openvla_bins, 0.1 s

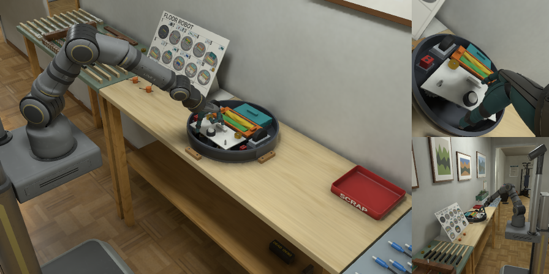R 16 -36 1468, 2 79 61, 91 -27 33, 58, tips 13 -9 104, 13 87 104, 5 37 63. Base. Camera 922, 1 -81 -59

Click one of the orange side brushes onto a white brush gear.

122 120 135 128 127 127 116 128 129 128 128 126 128 128 128 128 128 128 128
